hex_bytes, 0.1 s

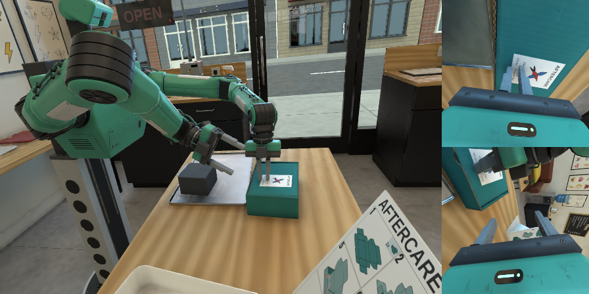R 6 329 694, 83 45 -33, 45 -89 -8, 80. L 97 438 767, -4 99 -16, 97 0 -26, 14. Base. Camera 525, -4 38 92, 99 11 0

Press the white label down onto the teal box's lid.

80080080080080080045B7F880A784800800800DEB800800800
